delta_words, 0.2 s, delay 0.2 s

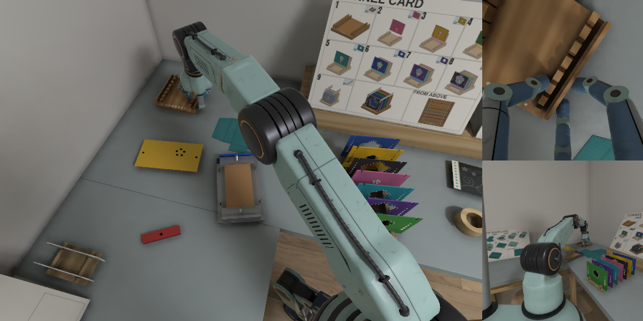R -139 611 653, -9 96 26, 97 15 -21, 29, tips 0 -27 147, 17 11 147, -17 10 147. Base. Camera 638, 0 83 56, 100 0 0

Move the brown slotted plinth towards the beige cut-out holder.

R left 1 up 16 near 1 close 6t500500500i492495499m500499499 B500500500
